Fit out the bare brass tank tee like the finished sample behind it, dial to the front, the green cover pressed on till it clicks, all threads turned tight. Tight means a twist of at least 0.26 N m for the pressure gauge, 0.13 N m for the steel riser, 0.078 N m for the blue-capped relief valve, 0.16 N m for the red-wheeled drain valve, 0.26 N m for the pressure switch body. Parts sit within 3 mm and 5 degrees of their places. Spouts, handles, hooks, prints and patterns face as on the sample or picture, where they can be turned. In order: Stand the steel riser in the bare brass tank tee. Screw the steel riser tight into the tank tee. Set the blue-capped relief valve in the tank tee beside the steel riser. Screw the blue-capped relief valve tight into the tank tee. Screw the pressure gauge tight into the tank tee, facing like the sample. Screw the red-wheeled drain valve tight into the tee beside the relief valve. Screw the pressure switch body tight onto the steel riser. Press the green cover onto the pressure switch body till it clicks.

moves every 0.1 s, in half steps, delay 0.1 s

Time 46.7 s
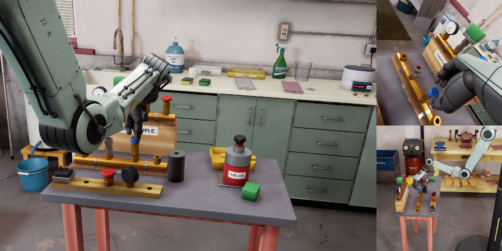C520 R464601499499600501458499591036t520528649i531583649m508583649r487549579e452557393

R498518500
R496520502500498500500
R485516509500484500500
R471512516502470500500
R465506516502462500500
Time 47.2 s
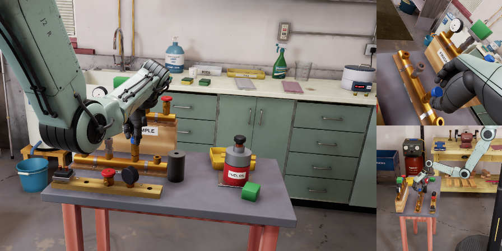C520 R461606500500600501447499585042t519523649i531583649m508583649r487549579e452556396

R465504516500462500500t500506499
R472502526500468500500t498511499
R485502537502476500500t495512499
R510500535502486500500t492510499
R534500524500494500500t490504499
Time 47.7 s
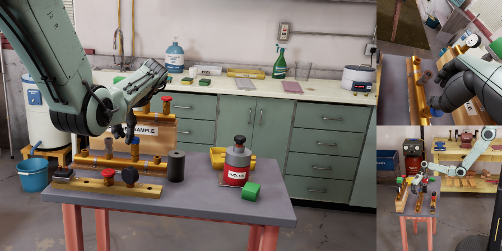C520 R454606505500600501428499570032t524533648i531583649m508583649r487549579e454550406

R540502501t493498500
R535502480t496495500
R518502467t500492501
R499502462t504491502
R484502467t508492502
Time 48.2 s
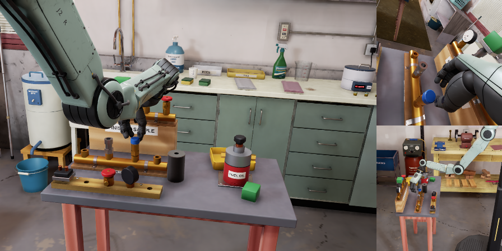C520 R462606504500600501427499569033t509532647i531583649m508583649r487549579e457551405

R468504478t512497502
R462504497t513503501
R461504515t511511500
R472502532t505515499
R491502539t499514498
